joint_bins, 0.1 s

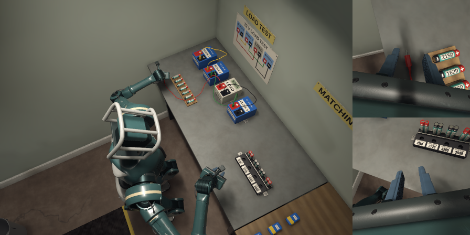R joints 83 63 -64 133 -97 69 27, 417 -135 222, 47 47 -75, 71 -71 0, 30. L joints -47 47 59 117 -147 90 64, 215 662 58, 10 58 -81, 98 -18 -1, 47. Torso joints 375. Base. Camera 251 -504 1471, 0 50 -87, 98 -15 -9

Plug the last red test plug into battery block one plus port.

128 128 128 128 128 128 128 68 125 128 126 128 127 125 131 97 128 128 128 128
